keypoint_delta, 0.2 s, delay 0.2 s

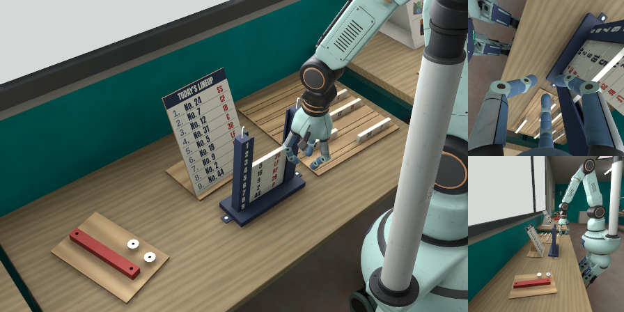R 203 867 910, 0 100 0, -64 0 77, 33, tips 0 -25 147, 21 12 146, -21 12 146. Base. Camera 1036, 2 69 72, 100 -3 0

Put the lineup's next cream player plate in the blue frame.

R567516570496499503502499497t500500500i500500500m500500500 B500500500
